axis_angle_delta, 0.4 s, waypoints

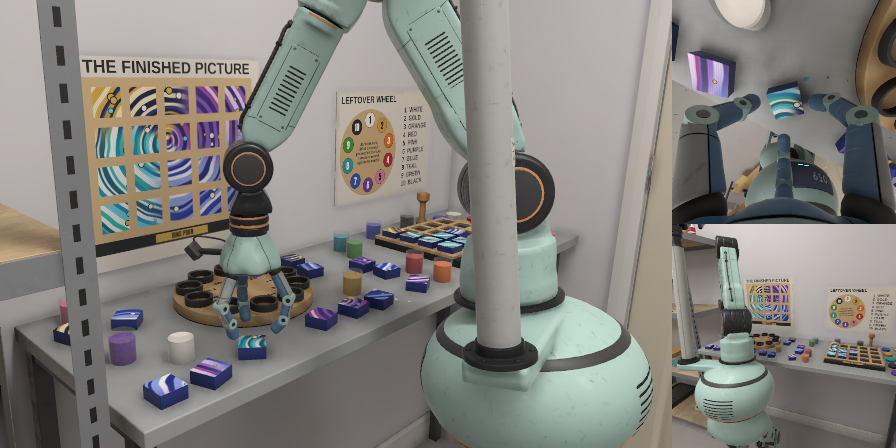R 295 209 905, -1 0 -100, -9 -100 0, 61, tips 0 -39 146, 34 20 146, -33 19 147. Base. Camera -272 890 1297, 50 -83 -25, -85 -52 2

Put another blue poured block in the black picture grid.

position: 0.3 0.2 -2.6; rotation: -0.07 0.31 -0.95 0.7; gripper: 4.9; thumb: 0.0 0.8 0.0; index: -0.8 -0.4 0.0; middle: 0.7 -0.5 0.0
base: 0.0 0.0 0.0
